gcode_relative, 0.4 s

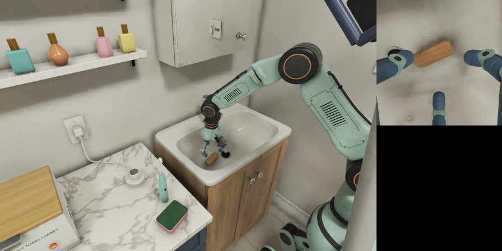R 495 134 826, 9 -11 -99, 75 66 -1, 69, tips 0 -43 146, 37 21 146, -37 21 146. Camera -80 689 1487, 67 -49 -55, -61 -79 -3

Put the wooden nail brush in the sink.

G91 G1 X-30.0 Y0.2 Z68.2
